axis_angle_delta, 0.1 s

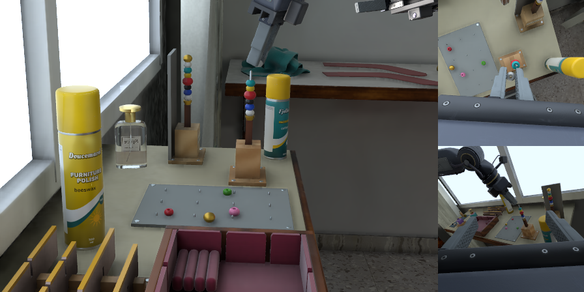R 278 -302 310, 84 54 -7, 50 -82 -28, 110. L 521 -125 222, 31 -15 -94, -44 -90 -1, 14. Camera 561 888 374, 2 -96 -29, -100 -3 2

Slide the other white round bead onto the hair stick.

right rotation: -0.67 -0.68 0.31 0.1
left position: 0.1 -1.2 0.1; rotation: -0.63 -0.77 0.10 0.2; gripper: 0.0
